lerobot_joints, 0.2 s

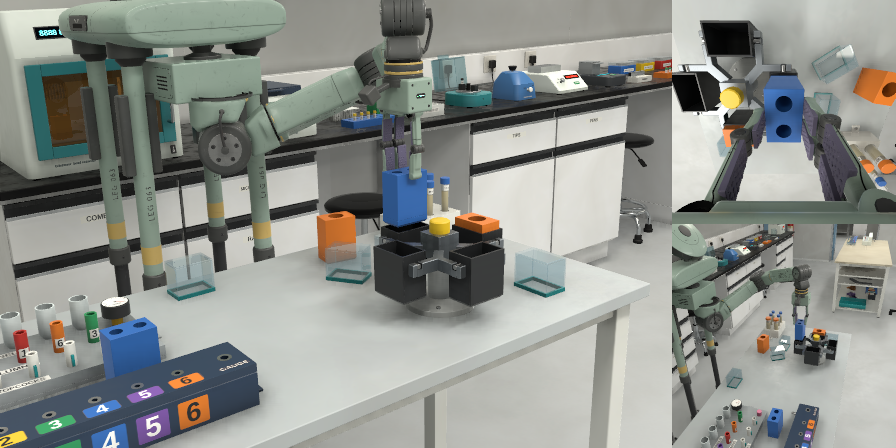R joints -64 110 69 94 67 108 52, 690 102 1023, 0 0 -100, -100 0 0, 40. Torso joints 592. Base. Camera 1644 -695 1302, -79 54 -29, 57 82 -4
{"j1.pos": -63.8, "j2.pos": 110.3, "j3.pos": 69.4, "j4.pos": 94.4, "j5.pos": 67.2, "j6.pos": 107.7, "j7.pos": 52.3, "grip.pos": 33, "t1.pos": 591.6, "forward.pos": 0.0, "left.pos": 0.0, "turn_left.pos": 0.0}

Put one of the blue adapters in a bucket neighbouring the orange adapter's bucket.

{"j1.pos": -63.7, "j2.pos": 109.9, "j3.pos": 70.2, "j4.pos": 95.3, "j5.pos": 67.9, "j6.pos": 107.2, "j7.pos": 52.0, "grip.pos": 23, "t1.pos": 591.6, "forward.pos": 0.0, "left.pos": 0.0, "turn_left.pos": 0.0}
